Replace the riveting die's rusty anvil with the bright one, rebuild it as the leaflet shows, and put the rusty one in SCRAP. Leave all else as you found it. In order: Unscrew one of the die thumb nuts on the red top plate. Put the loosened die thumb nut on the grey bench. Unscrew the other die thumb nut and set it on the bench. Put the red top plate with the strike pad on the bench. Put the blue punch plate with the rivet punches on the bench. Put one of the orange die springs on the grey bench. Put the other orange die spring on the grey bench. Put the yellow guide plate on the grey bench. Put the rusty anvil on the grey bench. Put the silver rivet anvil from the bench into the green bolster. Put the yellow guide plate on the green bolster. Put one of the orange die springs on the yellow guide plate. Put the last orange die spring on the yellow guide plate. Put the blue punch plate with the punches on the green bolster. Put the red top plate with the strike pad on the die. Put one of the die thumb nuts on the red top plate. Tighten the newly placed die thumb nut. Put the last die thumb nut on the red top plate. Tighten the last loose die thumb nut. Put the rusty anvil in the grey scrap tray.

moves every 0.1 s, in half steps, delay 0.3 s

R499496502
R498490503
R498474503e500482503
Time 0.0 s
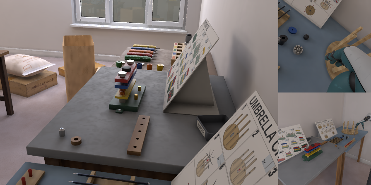C523 R415572289500600500598500479096t515488623i521606624m504606625r487607622l472604602e329571312

R498456503498500499500e502466507
R498440503e507454511
R498444503e510456513
R499448502500500500500e510456513
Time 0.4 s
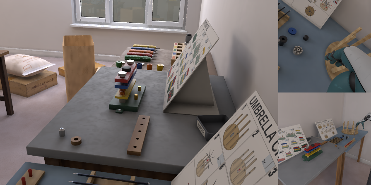C523 R415570289500600500598500479096t515488623i521606624m504606625r487607622l472604602e330570312

R500458503e506460512
R500456503e506460512
R500458503e506460512
R500466503e501462511
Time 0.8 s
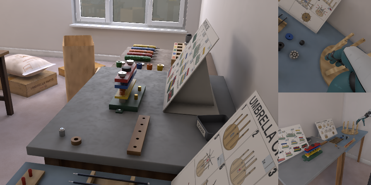C523 R415558289501600500598499479096t515488623i521606624m504606625r487607622l472604602e332560315

Re495476509
hold
hold
R499494502500500500500
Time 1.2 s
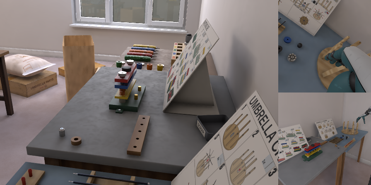C523 R415550289501600500598499479096t515488623i521606624m504606625r487607622l472604602e333552317

hold
hold
B500502500
B500508502
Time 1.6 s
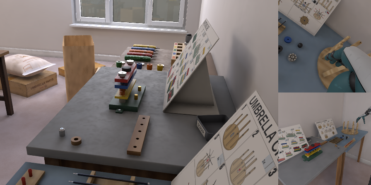C523 R415551289500600500598500479096t515488623i521606624m504606625r487607622l472604602e333551318

B501516504
R501494508 B501524505
B501531506
B501537508
